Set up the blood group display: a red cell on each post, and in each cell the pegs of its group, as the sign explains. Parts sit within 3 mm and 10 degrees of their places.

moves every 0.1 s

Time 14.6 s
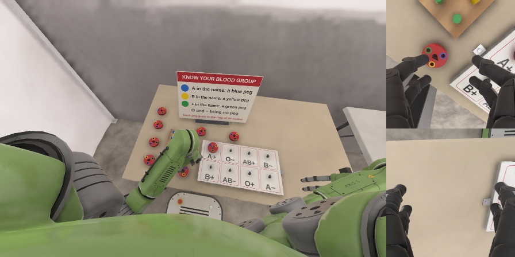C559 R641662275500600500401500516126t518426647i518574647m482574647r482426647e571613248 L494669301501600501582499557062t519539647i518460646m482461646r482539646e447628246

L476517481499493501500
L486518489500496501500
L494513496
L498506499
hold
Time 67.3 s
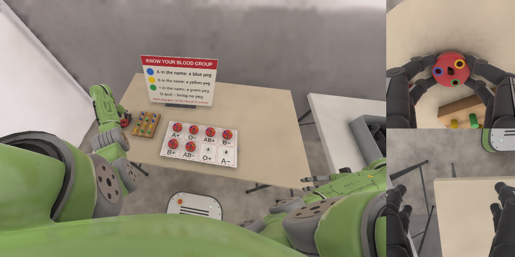C559 R641663275500600500401500516126t518426647i518574647m482574647r482426647e571615247 L393686371500600500563500578039t519528645i518473646m482472646r482528645e429615304

L500498499t499467485i500545476m500546475r500453475
L500490499t499470487i500543478m500544477r500456478
L502480499501501500500t499472489i500542480m500542479r500458480
L509470497501504500500t499473489i500540481m500541480r500459481
L520466493500508500500m500540481r500460482
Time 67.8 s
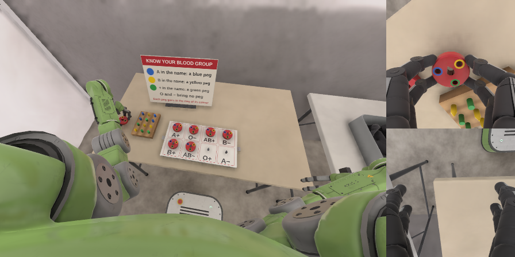C559 R641662275500600500401500516126t518426647i518574647m482574647r482426647e571615247 L396676370500600501566499575039t520527645i518473646m482472646r482528645e431615302

L537472488499515500500t498474490i500539482
L551483483499521500500i500538482m500539482r500461482
L559495481499523500500
L561503480499523499500t499474490i500538483r500461483
L562506479499524499500
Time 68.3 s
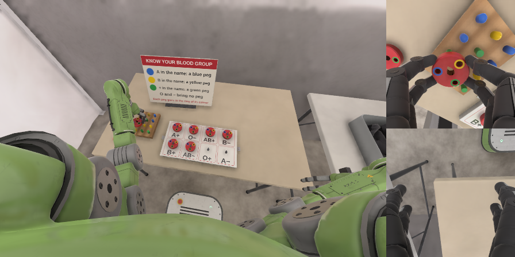C559 R641663275500600500401500516126t518426647i518574647m482574647r482426647e571615248 L423671362499600501589500546039t519527645i518473646m482472646r482528645e444618290

L561506479499524499500
L561505479499524499500
L561503479500523499500
L561502478500521499500
L561501477499519499500
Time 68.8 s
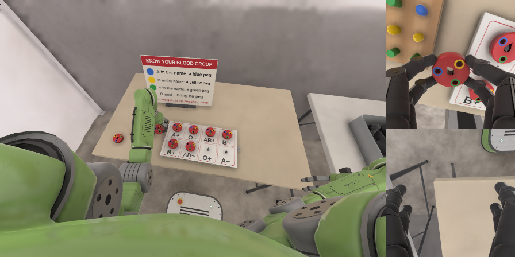C559 R641663275500600500401500516126t518426647i518574647m482574647r482426647e571615248 L456672351499600501600500506039t519527645i518473646m482472646r482528645e454621276

L561499477499517499500
L561498477500516499500
L561498477500516499500
L560497477499516499500
L560496477499516499500
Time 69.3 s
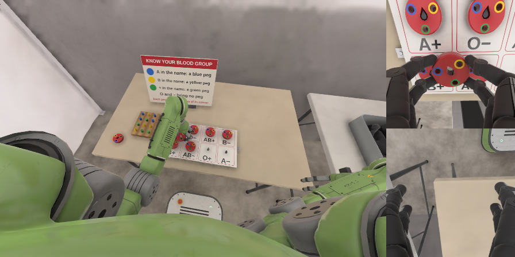C559 R641663275500600500401500516126t518426647i518574647m482574647r482426647e571615248 L488670339499600500597501477039t519527645i518473646m482472646r482528645e460621269

L560496476500516499500
L560497477500516499500
L558500478499516499500
L551506480499513499500
L541513483500509499500
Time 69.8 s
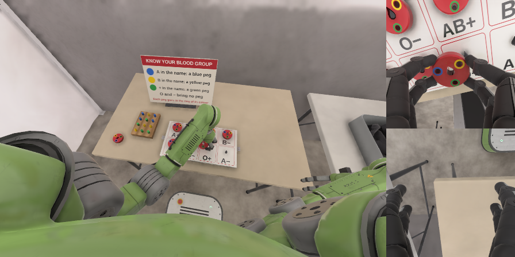C559 R641663275500600500401500516126t518426647i518574647m482574647r482426647e571615248 L517671328499600500588501452039t519527645i518473646m482472646r482528645e467620271

L526518489500506499500t499475490i501538483m501539482r501462483
L514518494
L505512497
Lt499474490i501538483m501539482r501461483
Li501538482m501539482r501461482
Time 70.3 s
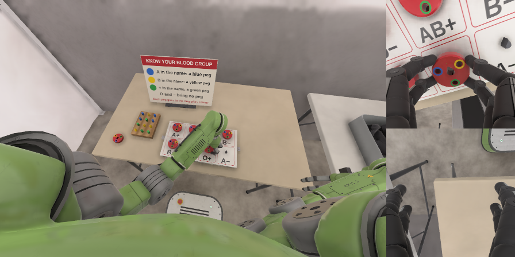C559 R641663275500600500401500516126t518426647i518574647m482574647r482426647e571615248 L522676326500600500586500449039t519527645i518473646m482472646r482528645e470623271

Li501538482m501539482r501461482
L500501500i501538483m501539482r501461483
L499505500500501500500i501538483m501539482r501461483
L499509500i501538483m501539482r501461483
L499510499500501500500i501538483m501539482r501461483
L500508499i502538483m502539482r502462483
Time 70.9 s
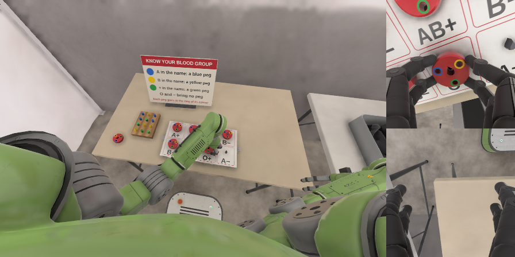C559 R641663275500600500401500516126t518426647i518574647m482574647r482426647e571615248 L522679326500600500585500448039t519527645i518473646m482472646r482528645e470624271

L500507500i502538483m502539482r502462483
L500507500i502538483m502539482r502462483
Li502538483m502539482r502462483
Li502538483m502539482r502462483
Li502538483m502539482r502462483
Li502538483m502539482r502462483
L499501499t499481494i501529489m501530489r501470489
Lt500493499i501511498m501511498r501489498
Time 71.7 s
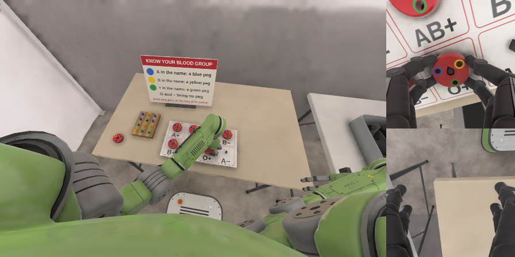C559 R641663275500600500401500516126t518426647i518574647m482574647r482426647e571615248 L522682326500600500585500448039t519528645i518472646m482472646r482528646e469625271

Lt500501500i500500501m500499500r500500501
Lt500501500i500499500m500499500r500501500
Lt500501500i500499500m500499500r500501500
Lt500501500i500499500m500499500r500501500
Lt500505500i500494500m500495500r500505500
Lt499510500i500490500m500491500r500509500
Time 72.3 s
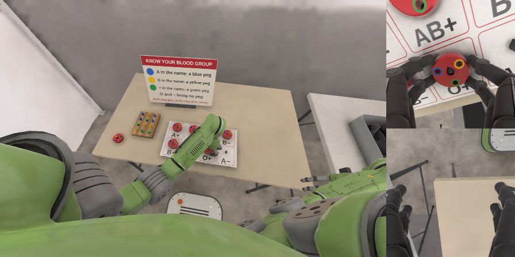C559 R641663275500600500401500516126t518426647i518574647m482574647r482426647e571615248 L522682326500600500585500448047t520532646i518468647m482468646r482532646e469625271

hold
L500500500t499504501i500495500m500495500r500505500
L500498500i500499500m500499500r500501500
L500490500
L498481500
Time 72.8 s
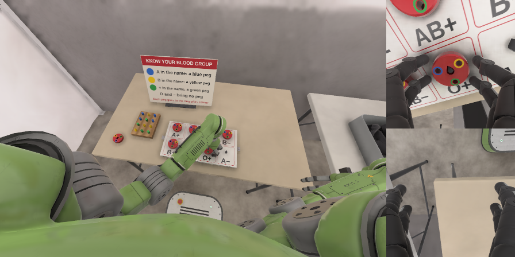C559 R641663275500600500401500516126t518426647i518574647m482574647r482426647e571615248 L522680326500600500585500448062t519539647i518461646m482461646r482539646e470624271

L490474505500499500500
L478472510500498500500
L464479518500496500500
L451489525500494500500
L445498528500493500500
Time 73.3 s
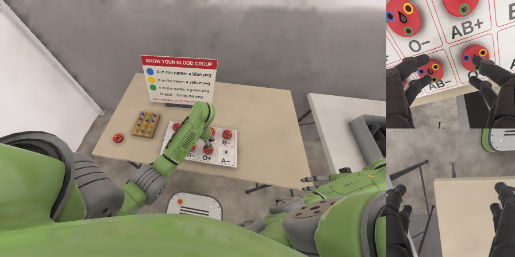C559 R641663275500600500401500516126t518426647i518574647m482574647r482426647e571615248 L508669334501600500588499453062t519539647i518461646m482461646r482539646e465620271

L443503527500493501500
L442504525500493501500
L441503521500492501500
L439502516500488501500
L438502513500484501500
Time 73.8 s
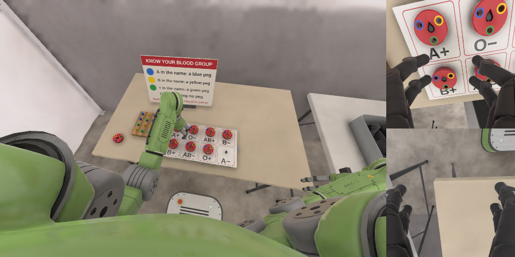C559 R641663275500600500401500516126t518426647i518574647m482574647r482426647e571615248 L477670346501600500595499467062t519539647i518461646m482461646r482539646e459620272

L437501509500475501500
L437500506500465501500
L437500502500460501500
L437499500500459502500
L436499497500459502500
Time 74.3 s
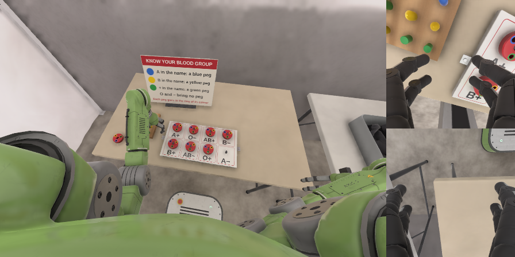C559 R641663275500600500401500516126t518426647i518574647m482574647r482426647e571615248 L444669348501600500596499527062t519539647i518461646m482461646r482539646e453620273

L436498496500459501500
L437498495500459501500
L437498495500459501500
L437500495500459501500
L440502495500461501500
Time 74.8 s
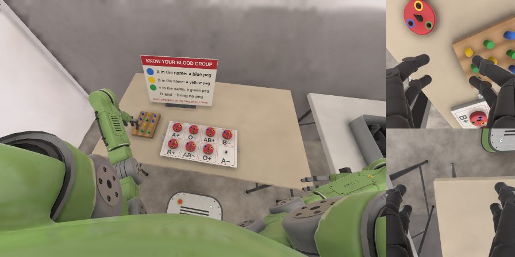C559 R641663275500600500401500516126t518426647i518574647m482574647r482426647e571615248 L410668346501600500552499586062t519539647i518461646m482461646r482539646e444621278

L447507496500468501500
L457512496500476501500
L471515498500486501500
L485516499500493501500
L494511499
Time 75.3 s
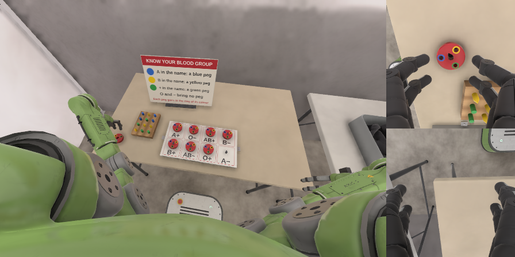C559 R641662275500600500401500516126t518426647i518574647m482574647r482426647e571615247 L392673344501600500517500599062t519539647i518461646m482461646r482539646e436623282

hold
hold
hold
hold
L500509501
